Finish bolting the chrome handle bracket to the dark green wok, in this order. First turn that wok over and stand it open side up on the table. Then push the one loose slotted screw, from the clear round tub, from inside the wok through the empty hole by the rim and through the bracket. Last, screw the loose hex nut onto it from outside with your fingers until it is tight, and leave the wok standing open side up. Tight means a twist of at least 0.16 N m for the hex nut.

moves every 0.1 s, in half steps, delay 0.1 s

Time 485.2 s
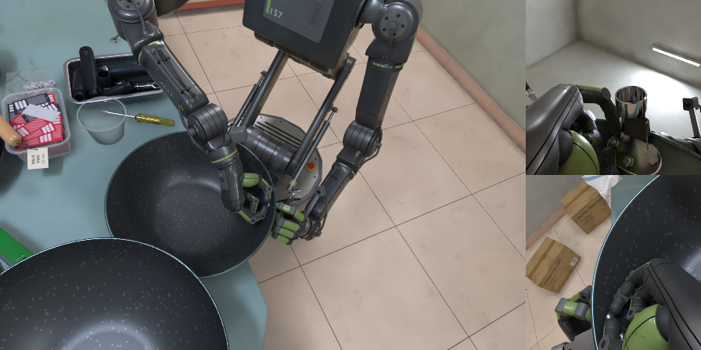C557 R530667335586550494471538412000t518535606i519556608m507544567r490541560l478540554e450622420 L528667334412453510472567568002t511466606i525441608m507456574r490459567l479460560e599680400

Lt506500500i495500500
Lt502498499i498503499
Lt500495499i500506499
Lt500495499i501507499
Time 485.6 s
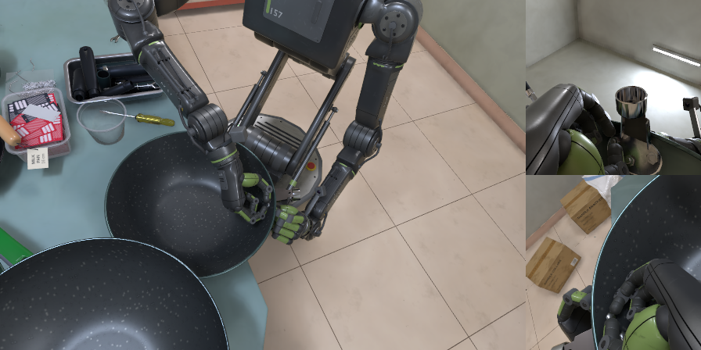C557 R530667335586550494471538412000t518535606i519556608m507544567r490541560l478540554e450622420 L528667334412453510472567568002t518466605i518441607m507456574r490459567l479460560e599680400

hold
Lt499496499
Lt498495498i502504498
Lt497495498i502505498
Lt497495498i503505498
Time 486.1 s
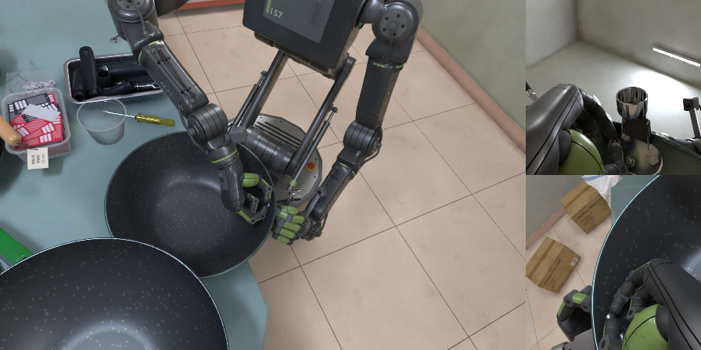C557 R530667335586550494471538412000t518535606i519556608m507544567r490541560l478540554e450622420 L528668334412453510472567568000t517465606i519443608m507456574r490459567l479460560e599680400

Lt497494498i502506498
Lt498494498i502506498
Lt498494499
Lt499494498
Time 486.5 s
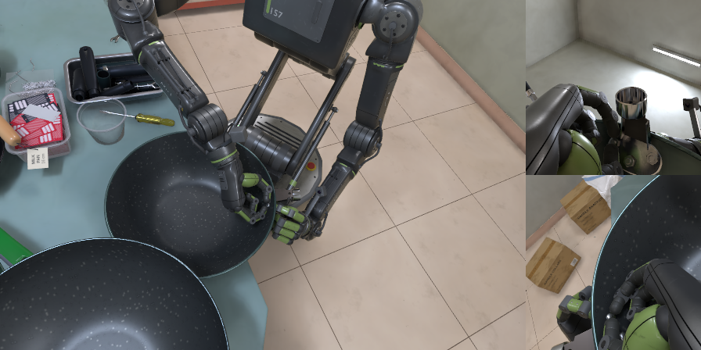C557 R530667335586550494471538412000t518535606i519556608m507544567r490541560l478540554e450622420 L528667334412453510472567568000t513463606i523445608m507456574r490459567l479460560e599680400

Lt497500499i502500499
Lt496503499i503497499
Lt498503499
R500498503501500502500 Lt502503500i499495500
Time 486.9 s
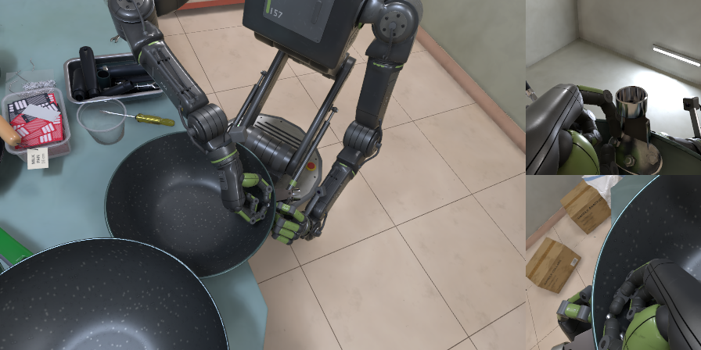C557 R530667335587550494471539412000t518535606i519556608m507544567r490541560l478540554e450622420 L528667334412453510472567568000t509463605i526445607m507456574r490459567l479460560e599680400

Lt507503500i495495500
R500498503500500500500 L501498502t509503500i492496500
Lt507501500i493499500
Lt504499500i497503500
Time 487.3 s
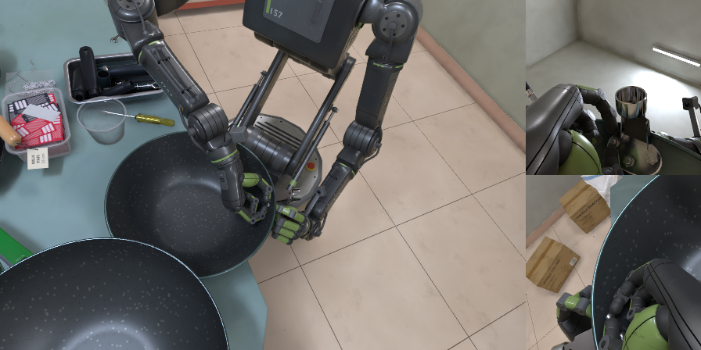C557 R530667335586550494471539412000t518535606i519556608m507544567r490541560l478540554e450621420 L528667334412453510472567568004t515467605i522439607m507456574r490459567l479460560e599680400

Lt501496500i499506500
Lt501495499i501507499
Lt499495499
hold
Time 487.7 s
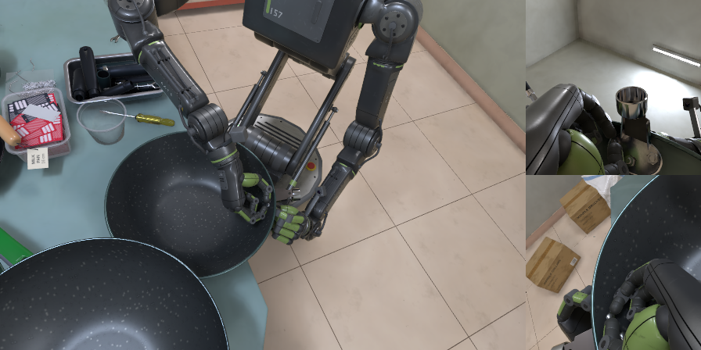C557 R530667335586550494471539412000t518535606i519556608m507544567r490541560l478540554e450621420 L528667334412453510472567568001t518465606i518443608m507456574r490459567l479460560e599680400

Lt498496498i501504498
Lt498496498i502505498
Lt497495498
Li502505498
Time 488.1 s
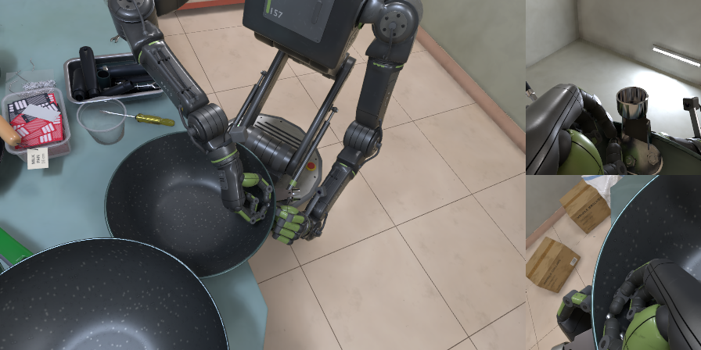C557 R530667335586550494471539412000t518535606i519556608m507544567r490541560l478540554e450621420 L528668334412453510472567568000t516465606i520443608m507456574r490459567l479460560e599680400

Lt497494498i502506498
Li502506498
Lt498493498
Lt498499499i502501499
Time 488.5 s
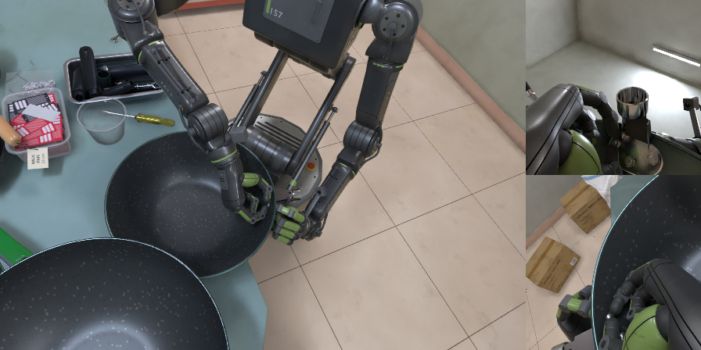C557 R530667335586550494471539412000t518535606i519556608m507544567r490541560l478540554e450621420 L528667334412453510472567568000t512463606i524445608m507456574r490459567l479460560e599680400

Lt496501499i503498499
Lt496502499i503497499
Lt500503500i501496500
Lt505503500i496496500
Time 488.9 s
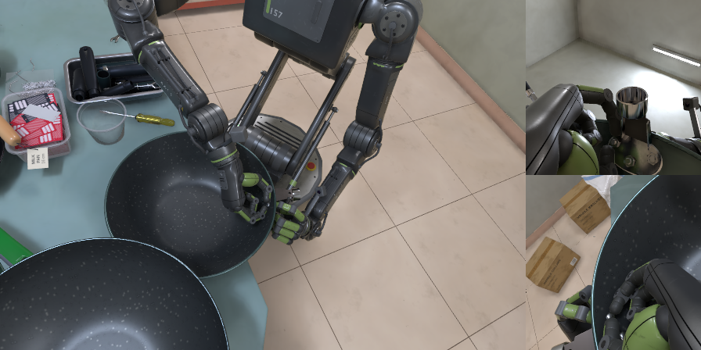C557 R530667335586550494471539412000t518535606i519556608m507544567r490541560l478540554e450621420 L528667334412453510472567568000t508463605i527444607m507456574r490459567l479460560e599680400

Lt509503500i492496500
Lt509502500i492497500
Lt506500500i496501500
Lt502498500i499505500
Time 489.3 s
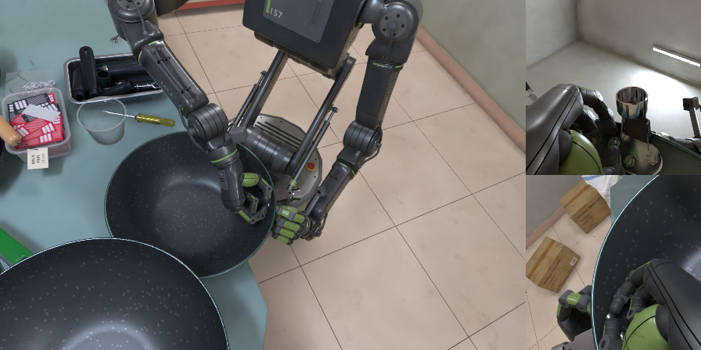C557 R530667335586550494471539412000t518535606i519556608m507544567r490541560l478540554e450621420 L528667334412453510472567568004t516467605i520439607m507456574r490459567l479460560e599680400

Lt500495499i500507499
Lt499495499i500506499
hold
Li501504498
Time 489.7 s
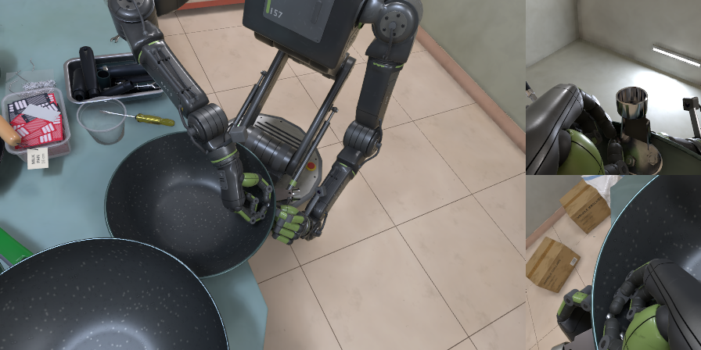C557 R530667335586550494471539412000t518535606i519556608m507544567r490541560l478540554e450621420 L528667334412453510472567568001t518465606i518443608m507456574r490459567l479460560e599680400

Lt498495498
Li502505498
Lt497495498i503505498
Lt497495498
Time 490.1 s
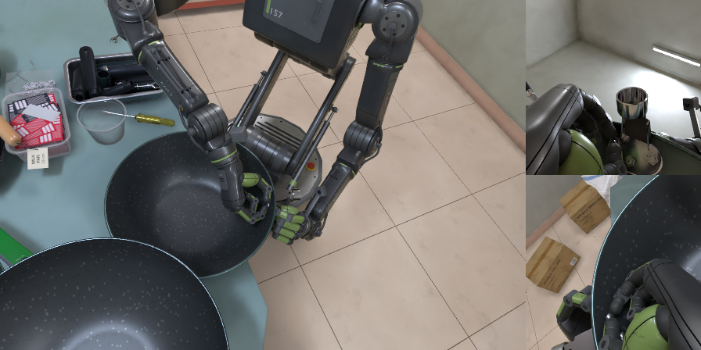C557 R530667335586550494471539412000t518535606i519556608m507544567r490541560l478540554e450621420 L528668334412453510472567568000t517465606i519443608m507456574r490459567l479460560e599680400

Lt498494498i502505498
Lt498494498i501505498
R501498502 Lt498498499i502502499
Lt497501499i502499499
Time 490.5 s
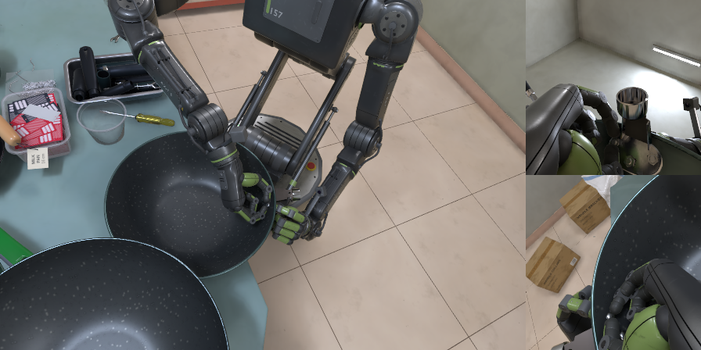C557 R530667335586550494471539412000t518535606i519556608m507544567r490541560l478540554e449621420 L528668334412453510472567568000t513464606i523444608m507456574r490459567l479460560e599680400

Lt497502499i503497499
Lt498502500i501496500
L501498502t503502500i498496500
Lt506502500i494497500
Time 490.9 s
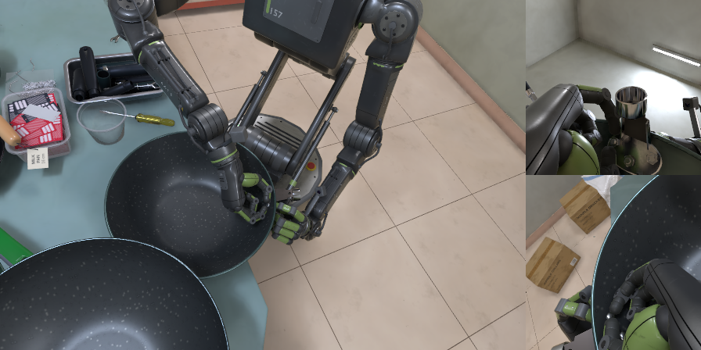C557 R530667335586550494471539412000t518535606i519556608m507544567r490541560l478540554e450621420 L528667334412453510472567568001t510465606i526442607m507456574r490459567l479460560e599680400

Lt508502500i493498500
Lt506501500i495500500
Lt503499500i498503500
Lt500496499i500506499
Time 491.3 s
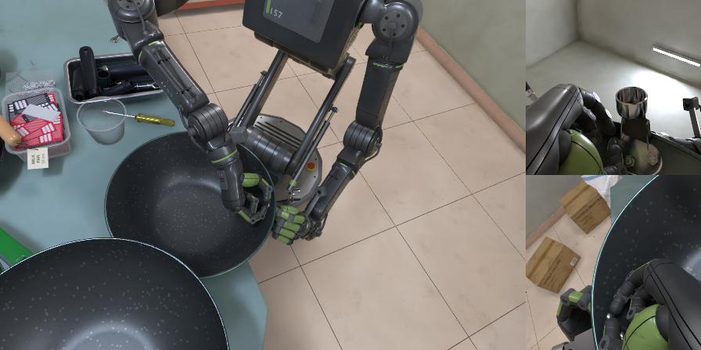C557 R530667335586550494471539412000t518535606i519556608m507544567r490541560l478540554e450621420 L528667334412453510472567568005t518467606i519439607m507456574r490459567l479460560e599680400

Lt500494499i501507499
Lt499495499
hold
hold
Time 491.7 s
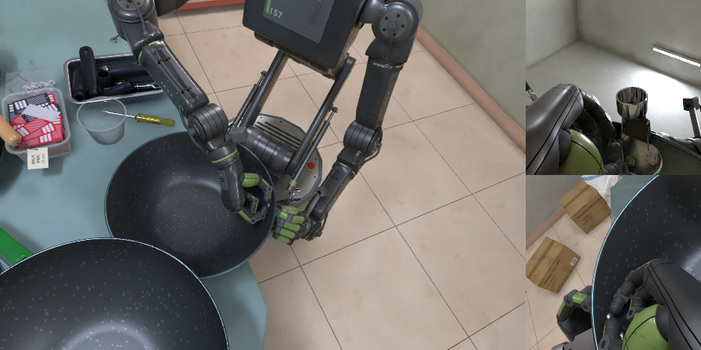C557 R530667335586550494471539412000t518535606i519556608m507544567r490541560l478540554e450621420 L529668334412453510472567568000t518465606i519443608m507456574r490459567l479460560e599680400

Li501504498
Lt499496498
Lt498496498
Li501504498
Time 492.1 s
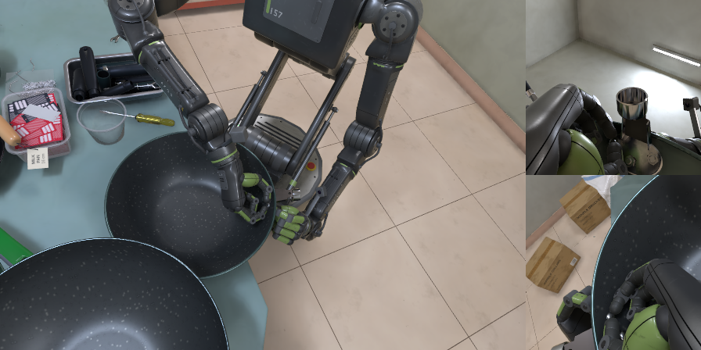C557 R530667335586550494471539412000t518535606i519556608m507544567r490541560l478540554e450621420 L529668334412453510472567568000t518464606i519443608m507456574r490459567l479460560e600680400

hold
Li501504498
Lt499501500i501499500
Lt499502499i502496500
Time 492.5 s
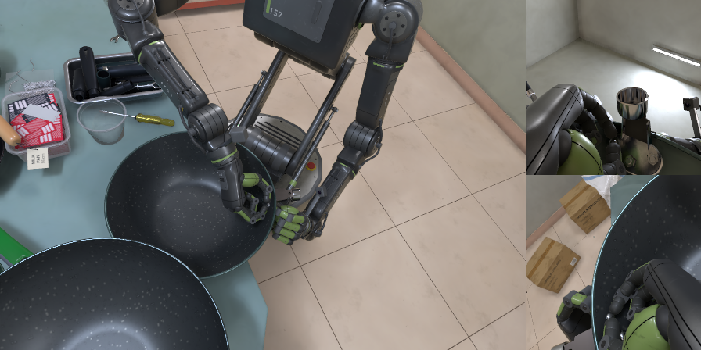C557 R530667335586550494471539412000t518535606i519556608m507544567r490541560l478540554e450621420 L529668334412453510472567568000t516464606i519444608m507456574r490459567l479460560e599680400

Lt499503499
Lt500503500i500497500
Lt502502500i498498500
Lt503501500i497499500
